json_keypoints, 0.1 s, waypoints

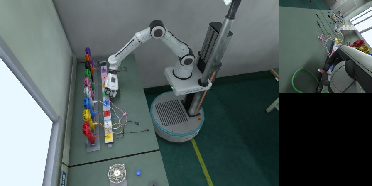R 710 35 37, 36 2 -93, 6 100 4, 0, tips 25 52 154, 26 80 156, 9 63 95, -14 59 84, -31 57 76. Base. Camera 688 956 1137, -15 -62 -77, -97 25 -1
{"arm": {"points": [666.5, 32.8, 148.2, 709.7, 24.7, 36.1, 710.9, 44.7, 36.9], "thumb": [24.8, 51.9, 153.7], "index": [26.0, 80.4, 156.1], "middle": [9.2, 62.7, 94.6], "ring": [-13.9, 59.4, 84.1], "little": [-30.6, 57.0, 76.3]}, "base": [0.0, 0.0, 0.000]}

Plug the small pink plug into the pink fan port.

{"arm": {"points": [673.9, 32.5, 138.6, 717.2, 24.8, 26.5, 718.2, 44.7, 27.3], "thumb": [24.3, 53.0, 153.4], "index": [26.7, 78.3, 155.2], "middle": [9.2, 62.2, 95.3], "ring": [-14.3, 58.3, 85.1], "little": [-30.1, 56.9, 76.9]}, "base": [0.0, -0.5, 0.000]}
